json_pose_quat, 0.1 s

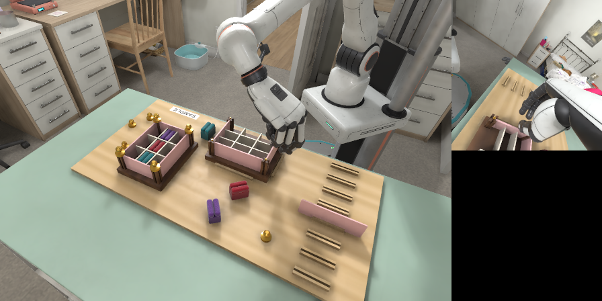R 518 271 118, -2 2 -100, -56 83 3, 11, tips 21 50 176, 34 83 178, 9 83 178, -14 57 94, -30 56 85. Camera 853 740 632, -25 -67 -70, -94 35 1
{"arm": {"position": [0.518, 0.271, 0.118], "rotation": [0.006, 0.291, -0.957, -0.013], "gripper": 0.011, "thumb": [0.021, 0.050, 0.176], "index": [0.034, 0.083, 0.178], "middle": [0.009, 0.083, 0.178], "ring": [-0.014, 0.057, 0.094], "little": [-0.030, 0.056, 0.085]}}

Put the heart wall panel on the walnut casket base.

{"arm": {"position": [0.512, 0.295, 0.122], "rotation": [0.001, 0.219, -0.976, -0.012], "thumb": [0.021, 0.051, 0.177], "index": [0.034, 0.082, 0.178], "ring": [-0.014, 0.057, 0.093]}}
